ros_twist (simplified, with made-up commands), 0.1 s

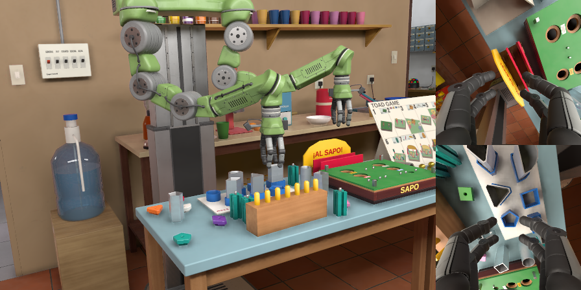R 438 103 925, 0 0 -100, -94 34 0, 38, tips 18 -27 146, 18 27 146, -18 27 146, -18 -26 146. L 306 527 999, 0 0 -100, 87 -49 0, 45, tips 18 31 147, 18 -30 146, -18 -30 146, -18 30 147. Base. Camera 1460 -588 1236, -88 43 -20, 45 89 -5

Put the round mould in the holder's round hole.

right_twist: {linear: {x: -0.014, y: 0.169, z: -0.005}, angular: {x: -0.03, y: 0.01, z: -0.72}}
right_gripper: {position: 0.037}
right_thumb: {thumb_x: 0.000, thumb_y: 0.000, thumb_z: 0.000}
right_index: {index_x: 0.000, index_y: 0.000, index_z: 0.000}
right_middle: {middle_x: 0.000, middle_y: 0.000, middle_z: 0.000}
right_ring: {ring_x: 0.000, ring_y: 0.000, ring_z: 0.000}
left_twist: {linear: {x: 0.000, y: 0.000, z: 0.000}, angular: {x: 0.00, y: 0.00, z: 0.00}}
left_gripper: {position: 0.045}
left_thumb: {thumb_x: 0.000, thumb_y: 0.000, thumb_z: 0.000}
left_index: {index_x: 0.000, index_y: 0.000, index_z: 0.000}
left_middle: {middle_x: 0.000, middle_y: 0.000, middle_z: 0.000}
left_ring: {ring_x: 0.000, ring_y: 0.000, ring_z: 0.000}
cmd_vel: {linear: {x: 0.000, y: 0.000}, angular: {z: 0.00}}
